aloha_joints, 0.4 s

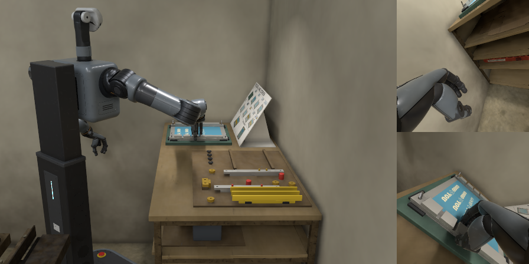R joints 25 68 -45 114 60 -43 6, 550 -220 919, 2 -1 -100, 75 66 1, 18, tips 17 29 123, 25 64 124, 6 64 124, -14 64 120. L joints 22 86 -101 126 -37 -50 124, 290 261 788, 1 0 -100, -100 0 -1, 30, tips 17 -24 124, 26 -70 125, 6 -70 125, -13 -41 66. Torso joints 730. Base. Camera -1003 -1460 1597, 75 59 -31, 62 -78 1
[0.377, 1.497, -1.762, 2.196, -0.645, -0.872, 2.161, 0.31, 0.017, -0.024, 0.124, 0.026, -0.070, 0.125, 0.006, -0.070, 0.125, -0.013, -0.041, 0.066, 0.432, 1.193, -0.777, 1.991, 1.044, -0.757, 0.113, 0.19, 0.017, 0.029, 0.123, 0.025, 0.064, 0.124, 0.006, 0.064, 0.124, -0.014, 0.064, 0.120, 0.730, 0.000, 0.000, 0.000]

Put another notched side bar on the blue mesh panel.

[0.381, 1.496, -1.762, 2.197, -0.637, -0.871, 2.156, 0.31, 0.017, -0.024, 0.124, 0.026, -0.070, 0.125, 0.006, -0.070, 0.124, -0.013, -0.041, 0.066, 0.431, 1.179, -0.790, 1.970, 1.039, -0.755, 0.106, 0.03, 0.020, 0.058, 0.112, 0.024, 0.050, 0.119, 0.006, 0.056, 0.121, -0.014, 0.063, 0.120, 0.729, 0.000, 0.000, 0.000]
